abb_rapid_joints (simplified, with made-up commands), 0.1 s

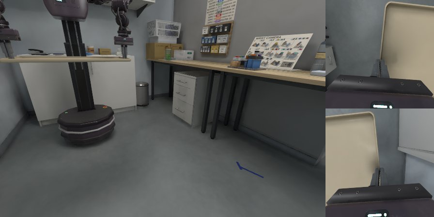R joints 84 33 -112 62 -64 7 -59, 578 -273 827, 0 0 -100, 1 -100 0, 3. L joints 84 34 -113 63 -64 7 -59, 573 284 827, -1 0 -100, 1 -100 0, 3. Torso joints 769. Base. Camera 1579 24 868, -81 45 -37, 47 88 2
T_ROB_R: MoveAbsJ [83.6,32.6,-112.5,61.7,-64.2,7.1,-58.5], v10, fine, tool0;
T_ROB_R: g_MoveTo 2.7;
T_ROB_L: MoveAbsJ [83.8,34.2,-112.8,62.5,-64.2,7.4,-58.6], v10, fine, tool0;
T_ROB_L: g_MoveTo 2.7;
Set_torso [769.0];
Set_base [0.0,0.0,0.0];

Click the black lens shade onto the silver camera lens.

T_ROB_R: MoveAbsJ [83.7,32.4,-113.3,61.6,-63.5,7.5,-58.1], v150, fine, tool0;
T_ROB_R: g_MoveTo 0.0;
T_ROB_L: MoveAbsJ [83.6,34.0,-113.2,62.2,-63.7,7.7,-58.4], v150, fine, tool0;
T_ROB_L: g_MoveTo 0.0;
Set_torso [790.3];
Set_base [0.1,0.0,0.0];
